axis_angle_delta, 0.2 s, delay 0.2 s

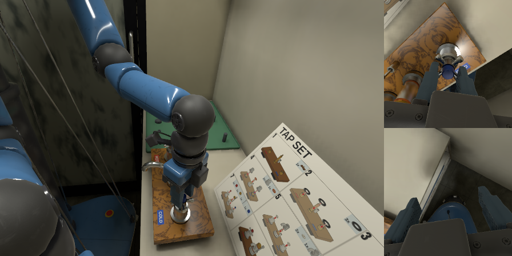R 344 -463 132, 18 -16 -97, -68 -73 0, 94. L 462 -219 121, 0 0 -100, -64 -77 0, 31. Base. Camera 433 -507 511, 8 83 -56, 99 -2 11

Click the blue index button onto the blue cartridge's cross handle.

right position: 0.0 0.0 0.0
left position: 0.0 0.0 2.0
base: 0.0 0.0 0.0
